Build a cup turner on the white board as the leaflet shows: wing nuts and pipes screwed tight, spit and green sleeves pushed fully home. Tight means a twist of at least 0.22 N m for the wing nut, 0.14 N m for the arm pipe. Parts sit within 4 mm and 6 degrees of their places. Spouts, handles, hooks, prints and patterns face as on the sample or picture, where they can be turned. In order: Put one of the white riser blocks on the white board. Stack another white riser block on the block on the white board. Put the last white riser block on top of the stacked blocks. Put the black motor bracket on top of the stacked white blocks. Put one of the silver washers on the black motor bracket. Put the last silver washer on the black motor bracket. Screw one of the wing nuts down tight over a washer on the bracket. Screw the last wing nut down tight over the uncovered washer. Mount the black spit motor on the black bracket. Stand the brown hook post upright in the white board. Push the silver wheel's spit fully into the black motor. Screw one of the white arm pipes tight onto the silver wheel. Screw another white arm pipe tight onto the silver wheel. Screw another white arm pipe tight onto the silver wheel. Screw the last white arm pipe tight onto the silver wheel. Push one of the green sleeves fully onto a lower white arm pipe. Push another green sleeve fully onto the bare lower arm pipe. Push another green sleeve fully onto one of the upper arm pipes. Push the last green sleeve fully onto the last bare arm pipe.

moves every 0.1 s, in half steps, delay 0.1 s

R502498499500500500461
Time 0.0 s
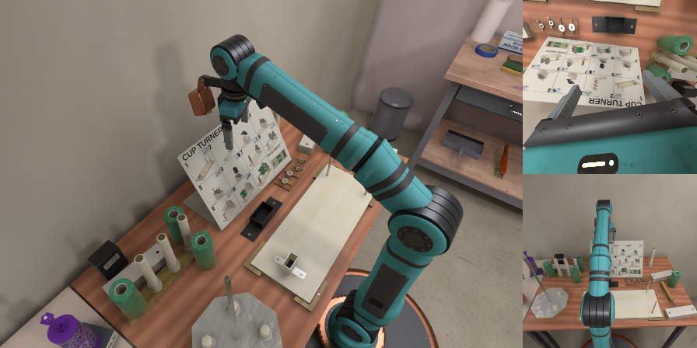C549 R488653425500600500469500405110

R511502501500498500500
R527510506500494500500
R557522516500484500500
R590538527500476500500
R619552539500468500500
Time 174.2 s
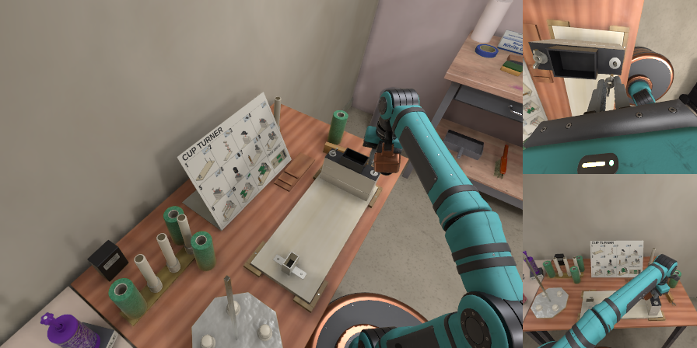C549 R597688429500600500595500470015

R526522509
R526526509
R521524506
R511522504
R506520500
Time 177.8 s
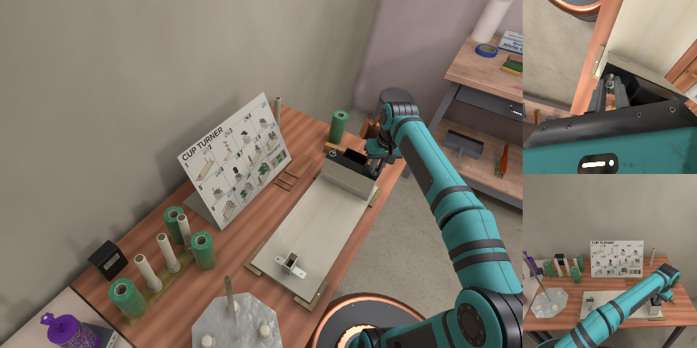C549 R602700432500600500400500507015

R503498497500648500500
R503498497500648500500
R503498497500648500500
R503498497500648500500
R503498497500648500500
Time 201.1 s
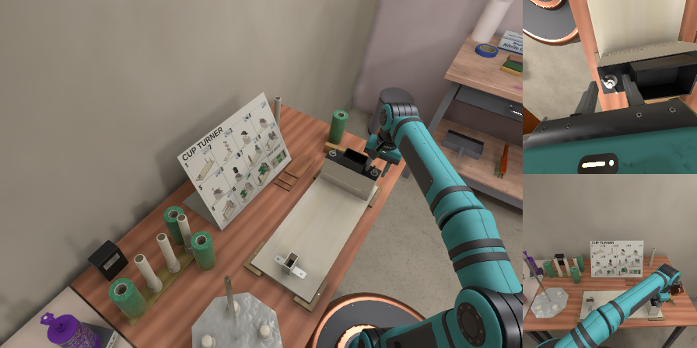C549 R602701432500600499410500544044

R502498499501354502500
R502498499501356502500
R502498499500356500500
R500498497500354500500
R500498497500354500500
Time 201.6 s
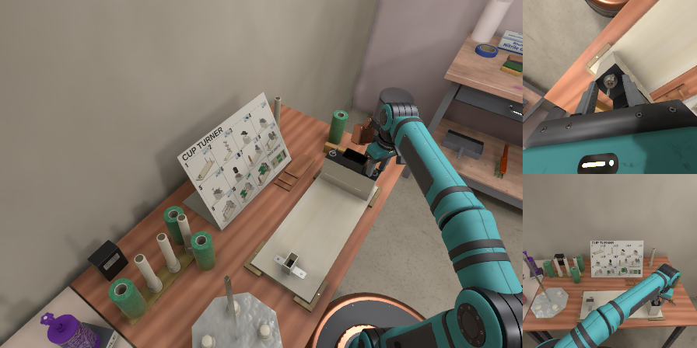C549 R602701432500600500414500448044

R502498496500354500500
R503498497500354500500
R503498497500354500500
R502498499498354501500
R502498499498354501500
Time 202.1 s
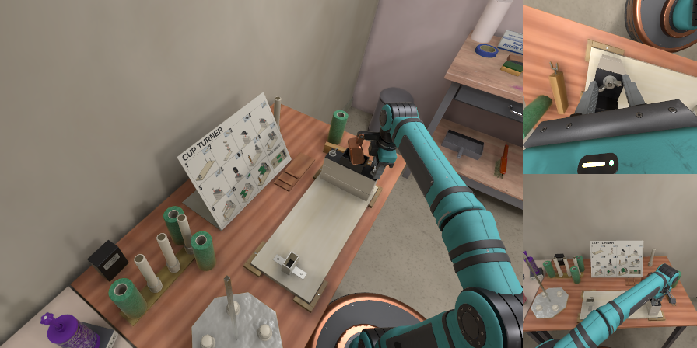C549 R602701432500600500489500401044

R502498499498354501500
R502498499500356500500
R500498497500376500500
R500496497500418500500
R500496497500458500500
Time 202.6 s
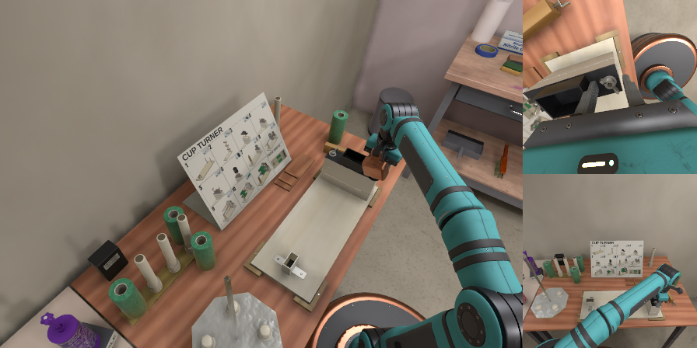C549 R602701432500600500581500441044

hold
hold
hold
R503498497500500500460
R503498497500500500460
R503498497500500500460
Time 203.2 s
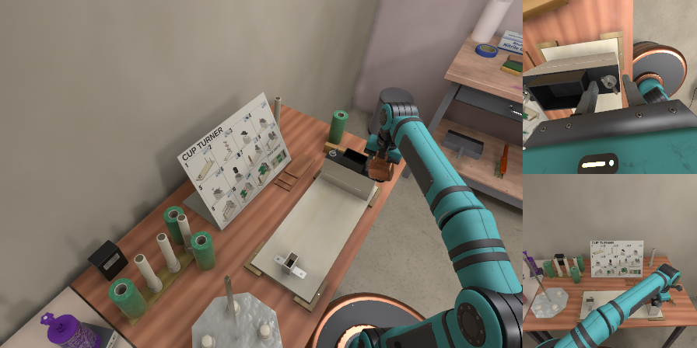C549 R602700432500600500587500451044

R500498497500500500477
hold
hold
R500498497500502500500
R500498497500518500500
R500498497500538500500
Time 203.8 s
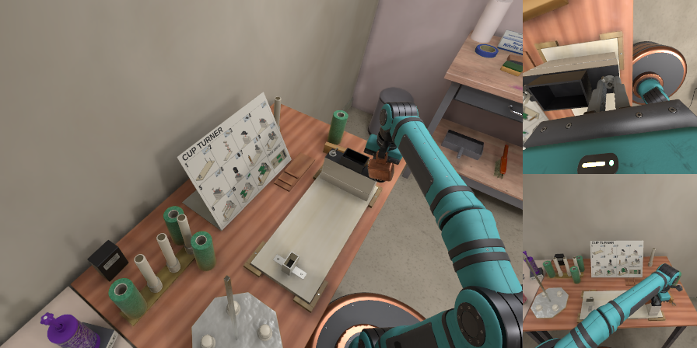C549 R602700432500600500587500450015

R503498497500570500500
R503498497500598500500
R503498497500620500500
R502498499500630500500
R500498497500634500500
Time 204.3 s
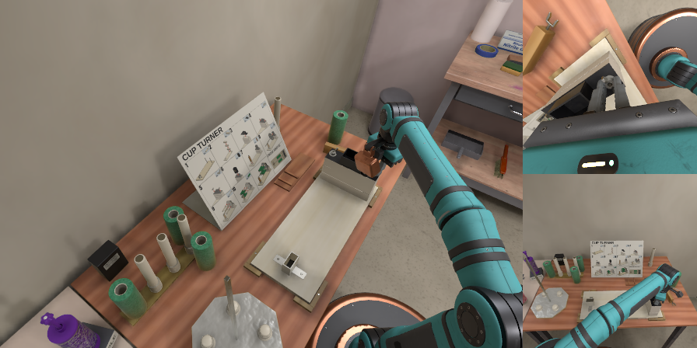C549 R602701432500600500547500412015

R500498497500636500500
R502498499502636499500
R502498499502636499500
R502498499502634499500
R502500499503634500500
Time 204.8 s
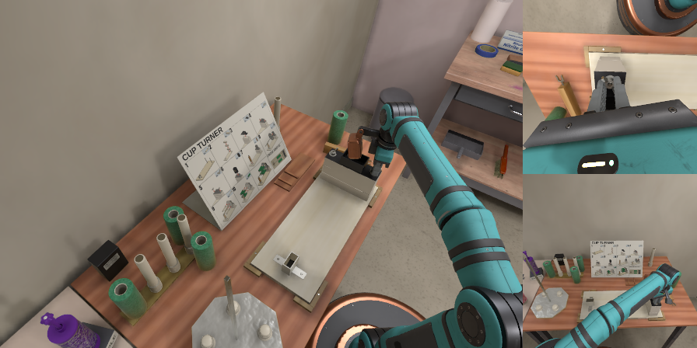C549 R602701431500600499456499410015

R502500499503634500500
R502500499503636500500
R502500499500636500500
R502500499500636500500
R502500499500636500500
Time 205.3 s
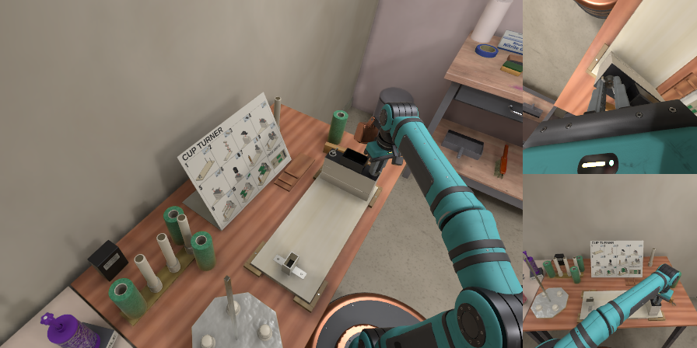C549 R602701431500600500402500481015

R502500499502636499500
R502500499502636499500
R502500499502634499500
R502500499500634500500
R502500499500634500500
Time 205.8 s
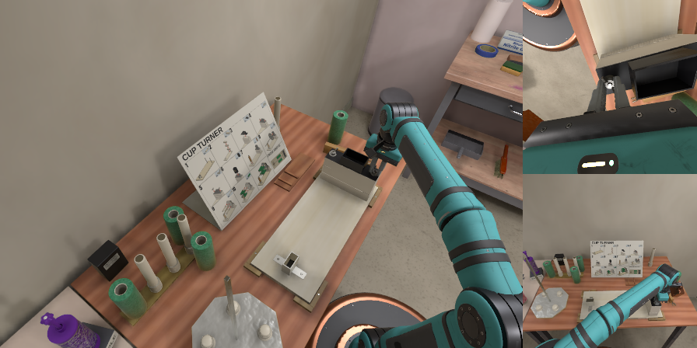C549 R602701431500600500427500568015

R503500497500636500500
R503500497500632500500
R503500497500614500500
R503500497500590500500
R503500497499558498500
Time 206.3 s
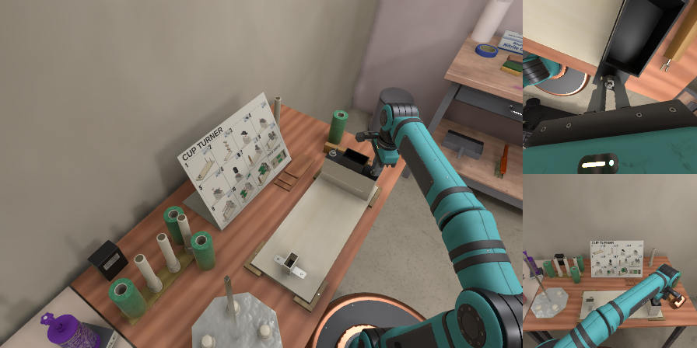C549 R602701432500600500498500600016

R502500499500534500500
hold
R502500499500508500500
hold
hold
R502500499500504500518
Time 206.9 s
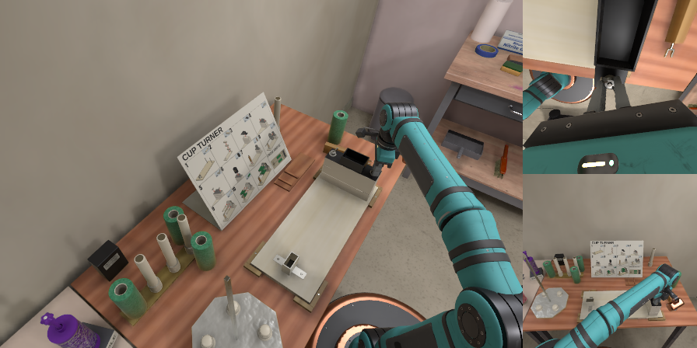C549 R602701432500600500522500597016

hold
R503498497500502500500
hold
hold
hold
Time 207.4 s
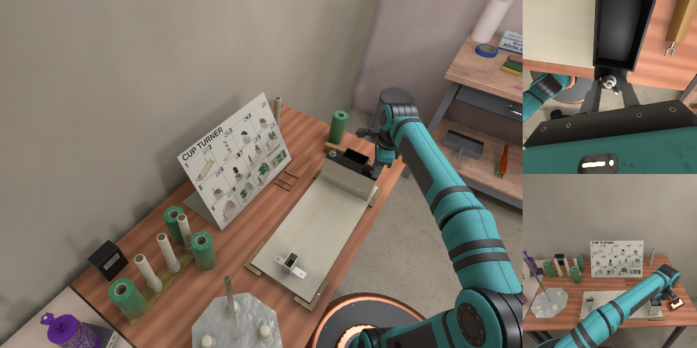C549 R602701432500600500524500597034

R500488497
R500474497
R493450495
R482432492500496500500
R454420482500492500500
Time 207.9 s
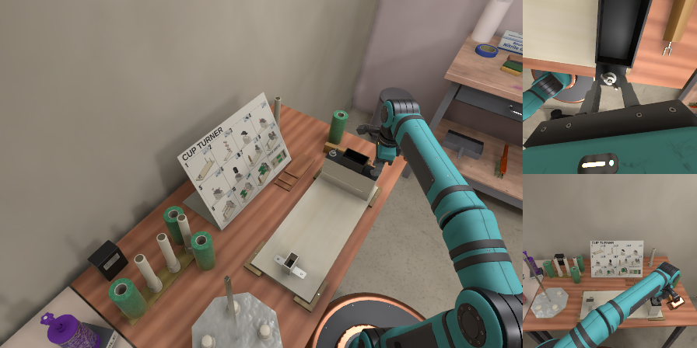C549 R601696431500600500524500597034

R425416473500486500500
R393420461500482500500
R374424454500478500526
R362426449500476503500
R357428447500474503500
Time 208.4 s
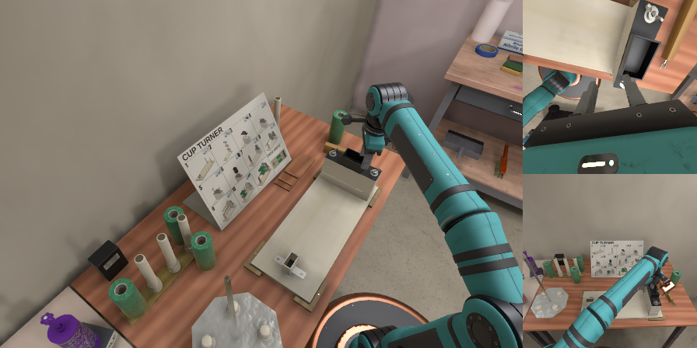C549 R587682427501600500515500599046

R355428447500474503500
R352432447498474501500
R349440446498474501500
R348452445498476501500
R346466443500474503500
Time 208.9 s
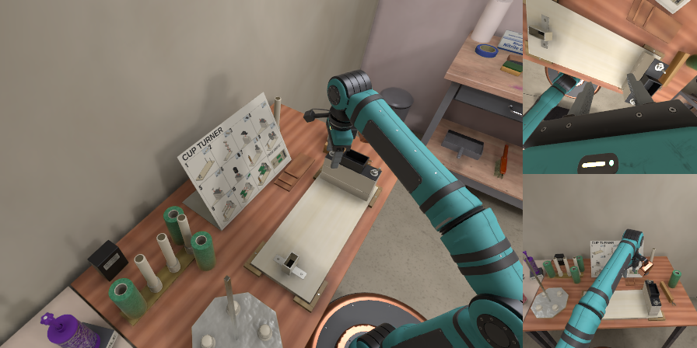C549 R558669417501600500497500600060

R343480443500474503500
R341492443500474503500
R338496443498474501500
R338500443498476501500
R338500443498476501500
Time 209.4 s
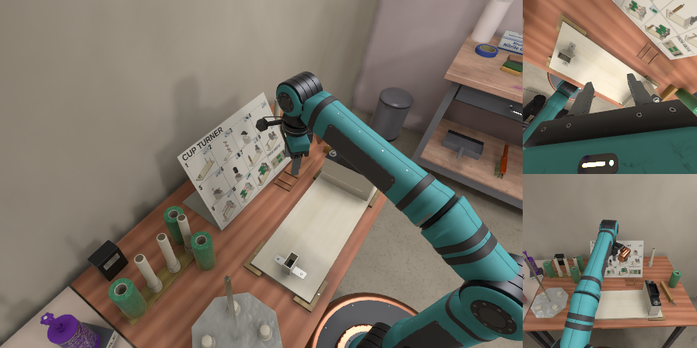C549 R523664405501600500478500598060

R338500443498474501500
R338500443500474503500
R338500443500474503500
R337500441498474501500
R337500441498474501500
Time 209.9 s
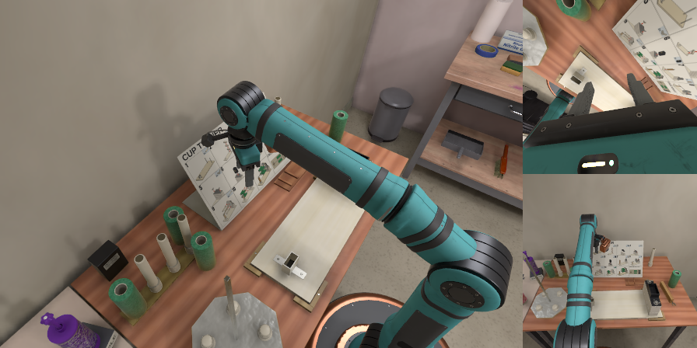C549 R491664394501600501462500592060

R337500441498474501500
R338502443498476501500
R341504443498476501500
R342514445498474501500
R346528446500474503500
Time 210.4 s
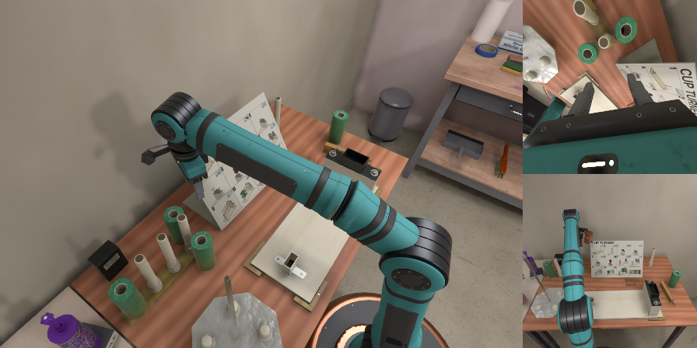C549 R459665383501600500447500585060

R353550448500474503500
R360568450500476503500
R366584453498476501500
R368592453498474501500
R370596455498474501500
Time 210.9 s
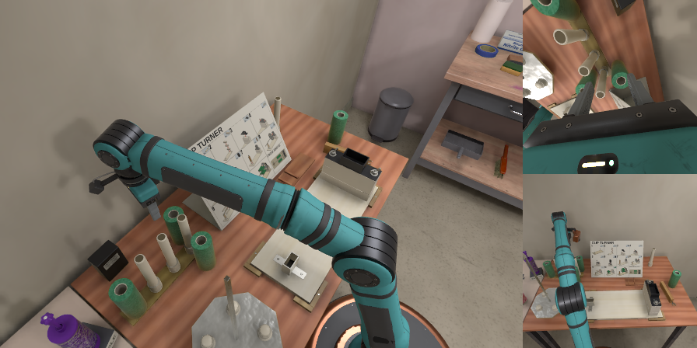C549 R432674374500600500434500575060

R371596454500474500500
R375594455500476500500
R379590457500478500500
R395580462500480503500
R411566469500482503500
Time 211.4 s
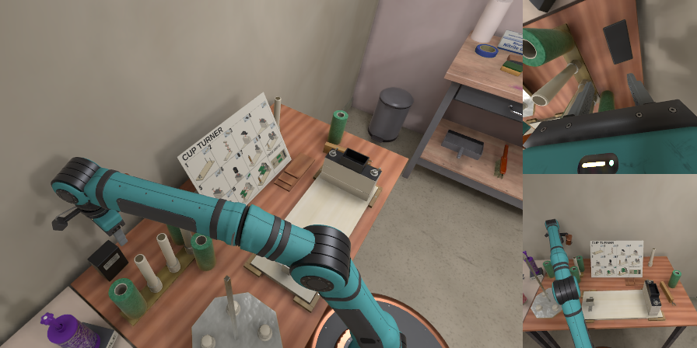C549 R404695365501600500421501561060

R440546478
R461528486498492501500
R481512493
R493504498500498500500
hold
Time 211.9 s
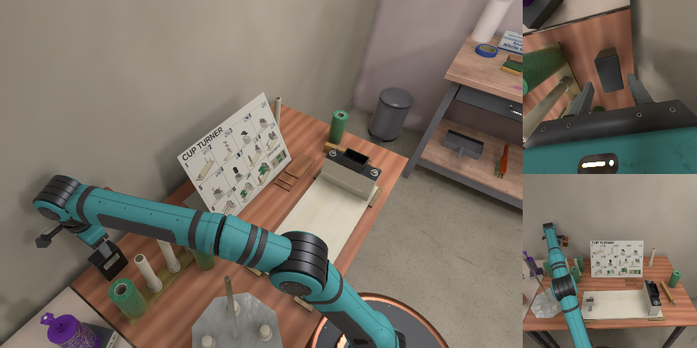C549 R394704361500600500417500555060

hold
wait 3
R504496502
hold
hold
hold
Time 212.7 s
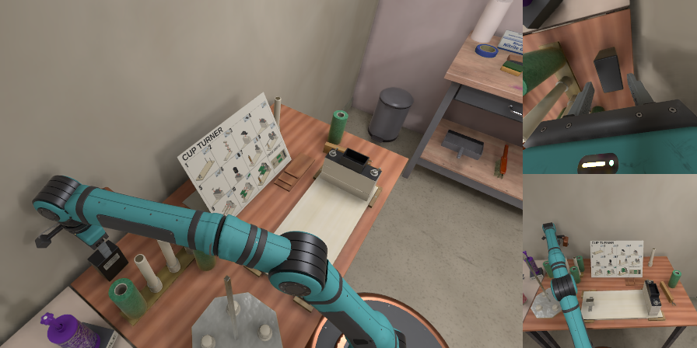C549 R393704361500600500417500555060

R501498502
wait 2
R503504500
R503514500
R503532500
R503548500
R502562499
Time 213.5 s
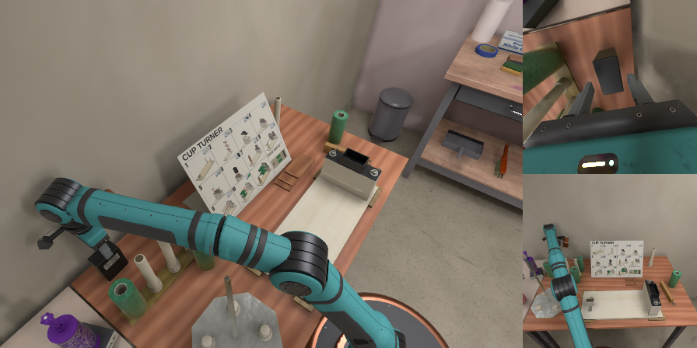C549 R393707361500600500417500555060

R502566499
R502560499
R503550500
R503534500
R503520500
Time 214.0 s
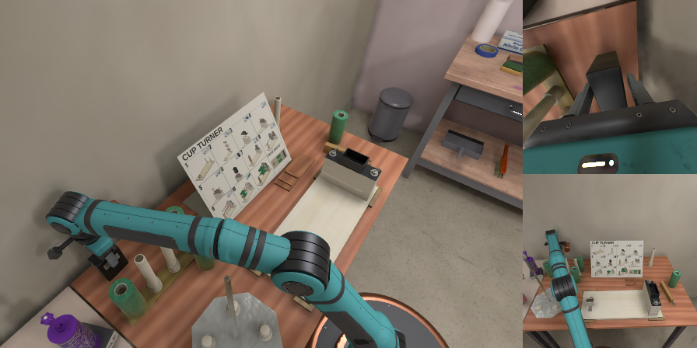C549 R393719361501600500417500555060

hold
hold
hold
R503498500500498500460
R503498500498498501460
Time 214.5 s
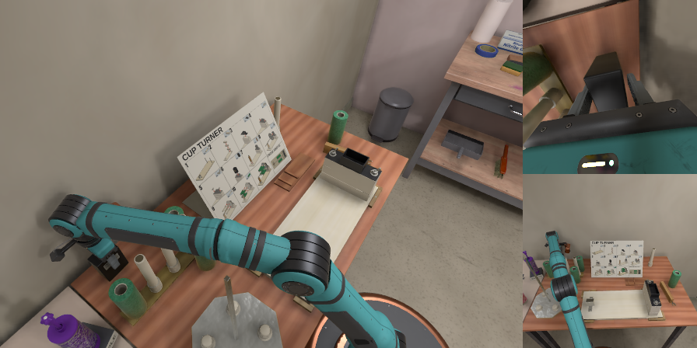C549 R393721361500600500417500555060

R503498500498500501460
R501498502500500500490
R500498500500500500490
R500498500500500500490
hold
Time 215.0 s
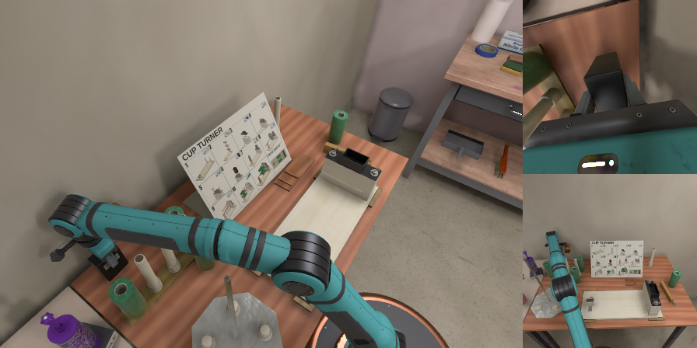C549 R393721361500600500416500555045

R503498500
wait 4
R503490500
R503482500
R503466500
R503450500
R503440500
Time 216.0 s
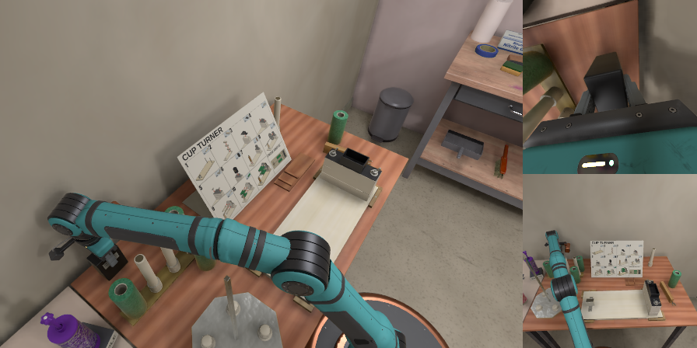C549 R393719361500600500416500555045

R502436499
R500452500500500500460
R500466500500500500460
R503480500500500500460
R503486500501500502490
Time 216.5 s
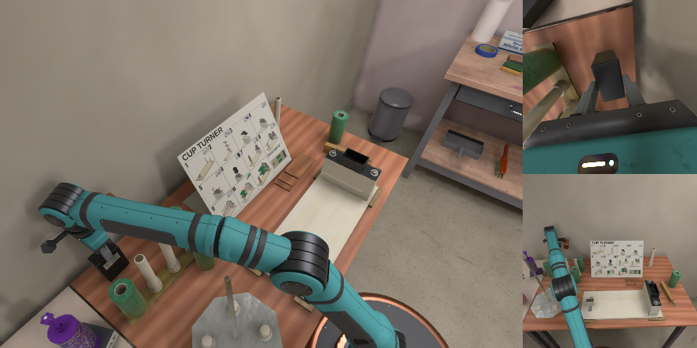C549 R393710361501600500416501555045

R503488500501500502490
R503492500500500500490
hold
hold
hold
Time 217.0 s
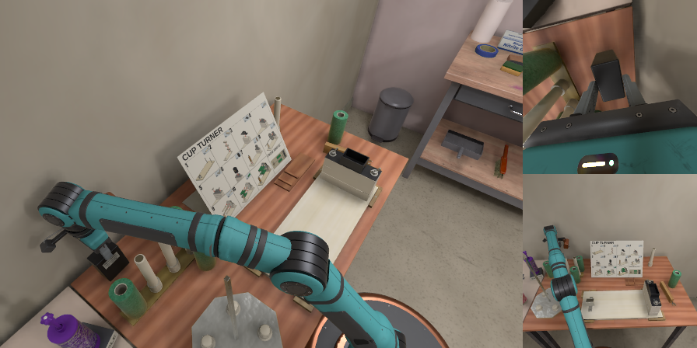C549 R393709361500600500416500555045

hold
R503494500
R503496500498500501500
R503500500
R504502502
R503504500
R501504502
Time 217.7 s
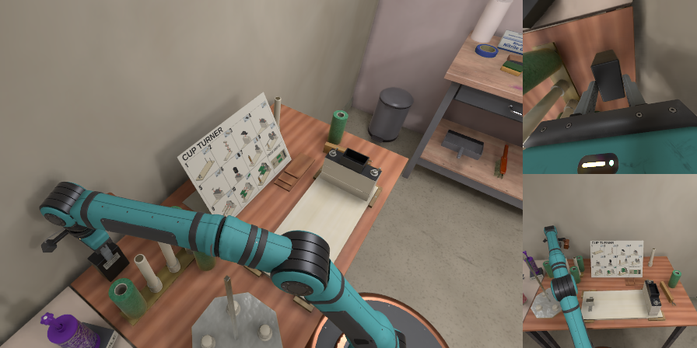C549 R393710361500600499416500555045

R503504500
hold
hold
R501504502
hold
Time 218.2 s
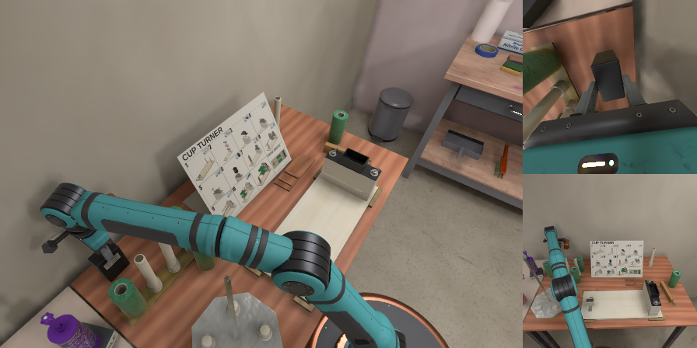C549 R394711361500600500416500555045

hold
R501504502498500501515
hold
hold
hold
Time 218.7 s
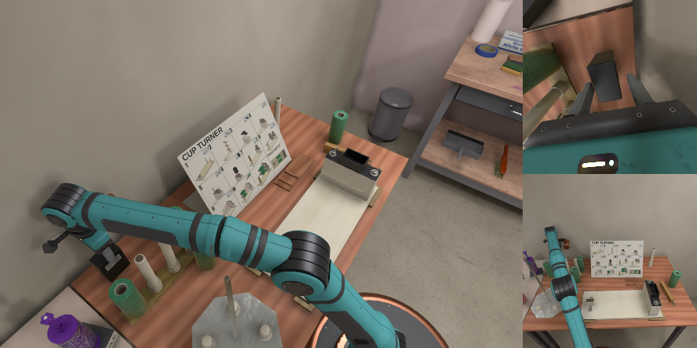C549 R393711361500600499416500555060

hold
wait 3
R503490500
R503480500
R503464500
R503452500
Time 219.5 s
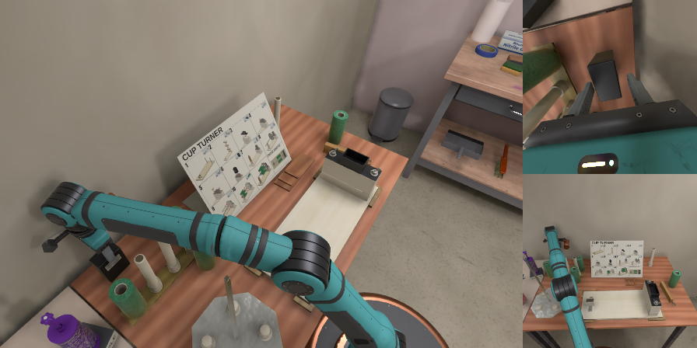C549 R393711361499600499416500555060

R502452499
R502462499502500499500
R502480499
R502496499
hold
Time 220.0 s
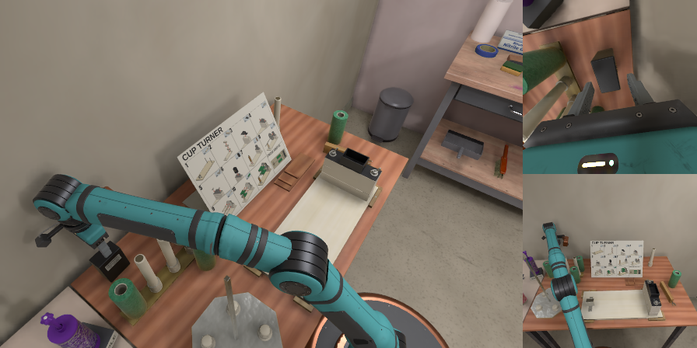C549 R393703361500600500416500555060

hold
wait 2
R504504499
R507514499
R509532498
R509548498
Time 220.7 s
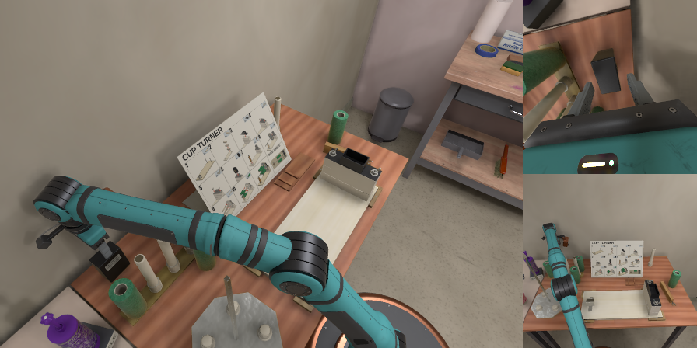C549 R394705361500600500416500555060

R507560496
R506568498
R504562499
R503550500
R503534500
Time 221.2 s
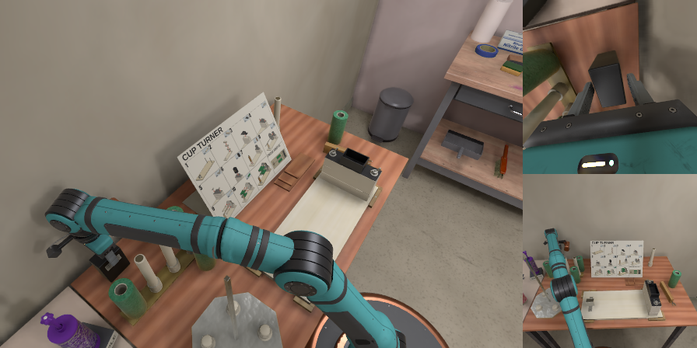C549 R395716360500600500416500555060

R503520500
hold
R503502500
hold
R503498500500500500460
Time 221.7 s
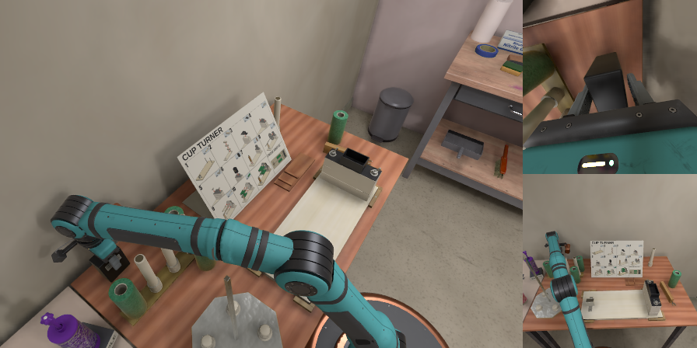C549 R395721360500600500416500555060

R503498500500500500460
R503498500500500500460
R503498500500500500490
R503498500500500500490
R503498500500500500490
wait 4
R500490500
R500482500
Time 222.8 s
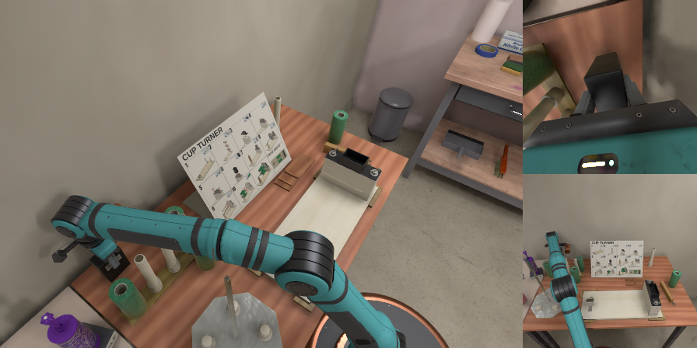C549 R395721360500600500416500555045

R502466499
R503450500
R504440499
R503436500
R503446500
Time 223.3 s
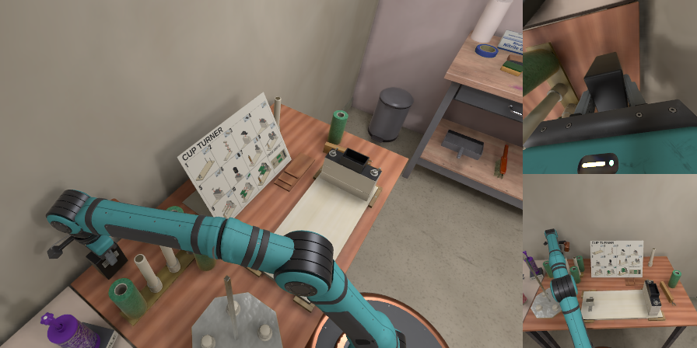C549 R395715360500600500416500555045

R503456500
hold
hold
hold
hold
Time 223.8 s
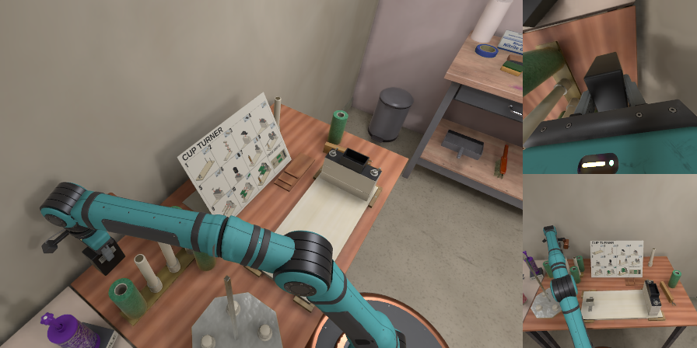C549 R395709360500600500416500555045

R514480507
R529464512
R555434523
R579408532
R598386542
R608374547
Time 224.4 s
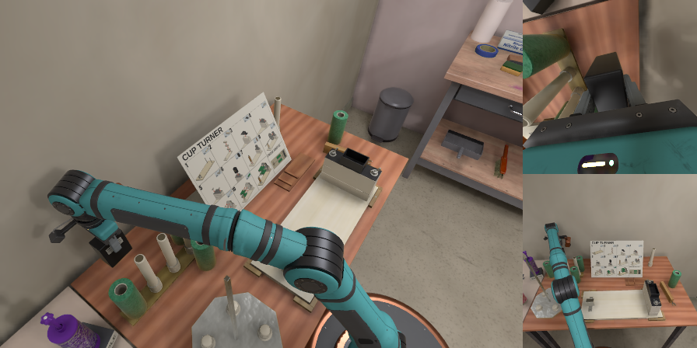C549 R403700364500600500416500555045

R613370550
R615368548
R616368550
R617368549500498500500
R620374552500494500500
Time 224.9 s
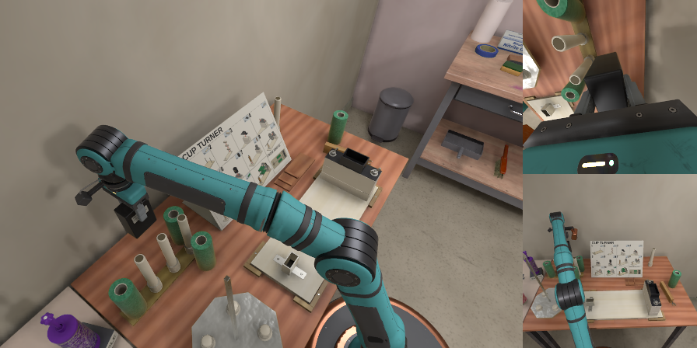C549 R425675373500600500416500555045

R623386552500488500500
R632410557500474500500
R644436560502460499500
R653462565502444499500
R660480567502434499500
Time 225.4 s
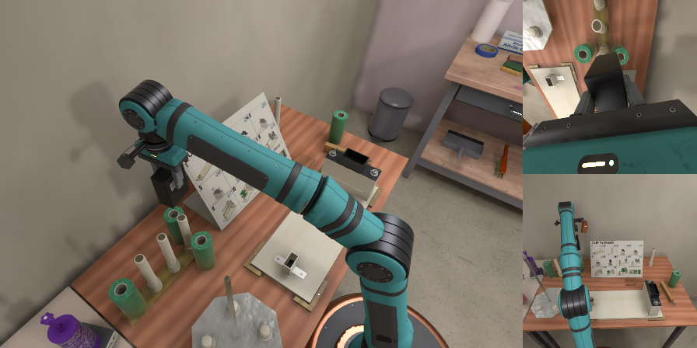C549 R451656385500600500409500541045

R664490569500428500500
R664494569500426500500
R666496570501426502500
R664496569501424502500
R664496569501424502500
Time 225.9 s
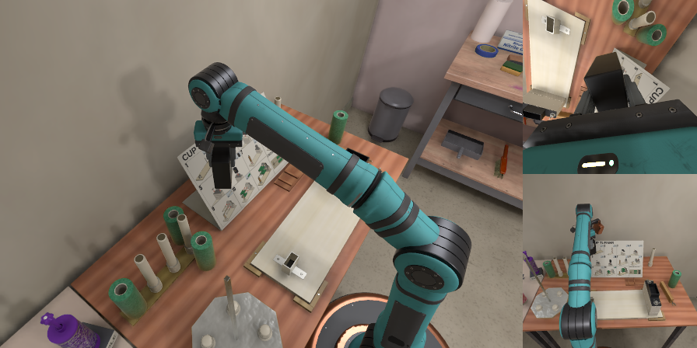C549 R483655399500600499400500493045

R664494569502424499500
R666496570502424499500
R666496570502424499500
R667496569502426499500
R666498567500430500500
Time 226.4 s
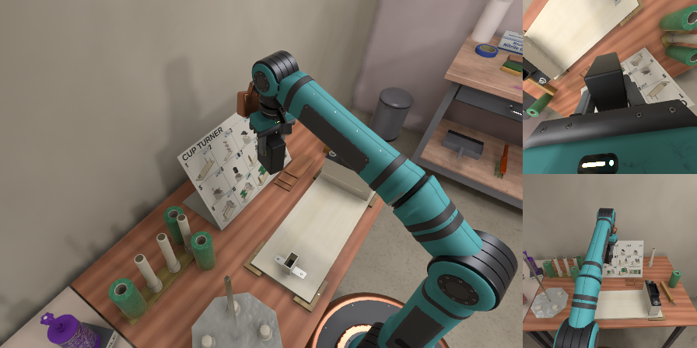C549 R515655413500600500417499444045

R664506569502440499500
R661514568500452500500
R661526568502470499500
R660534567
R660540567
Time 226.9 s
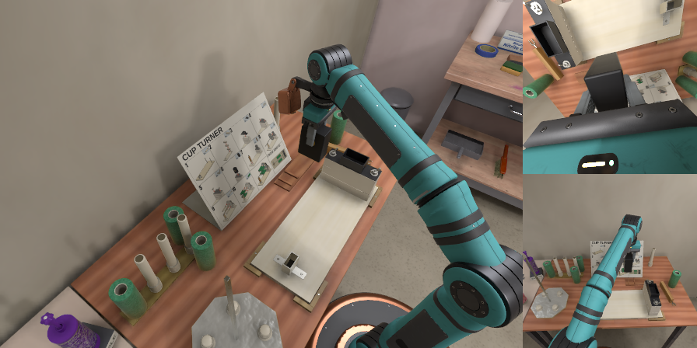C549 R547659427499600499441499419045

R659544565
R653546565
R645546559
R619546550
R588546537
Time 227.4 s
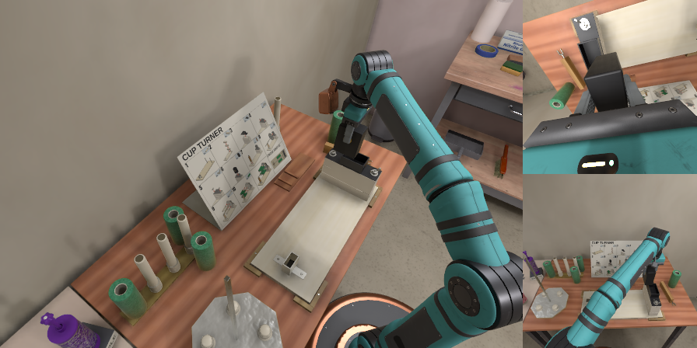C549 R577668439500600500442499418045

R553538520
R525528510
R510514502
hold
hold
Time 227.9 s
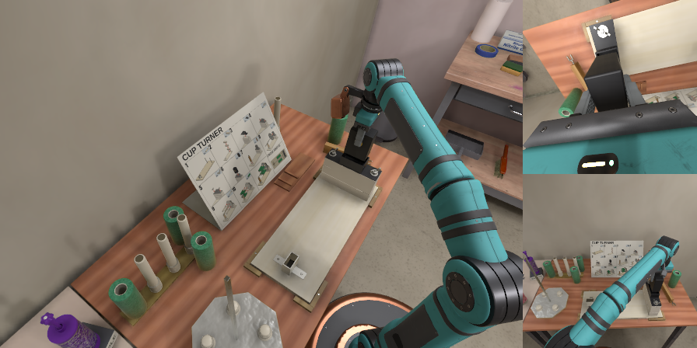C549 R586675443500600500442500418045

hold
hold
hold
R500496497
R500496494
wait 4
